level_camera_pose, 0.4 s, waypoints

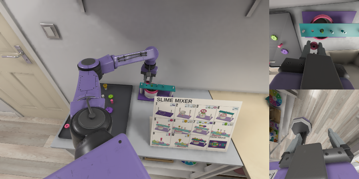R 452 407 -242, 0 100 0, 53 0 -85, 94. L 91 543 593, -1 100 -1, 94 0 -34, 27. Base. Head 58 46. Camera 712, 0 72 69, 100 0 0
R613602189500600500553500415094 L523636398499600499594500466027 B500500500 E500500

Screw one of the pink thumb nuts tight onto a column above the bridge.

L567633399500600500600500508014 E499500
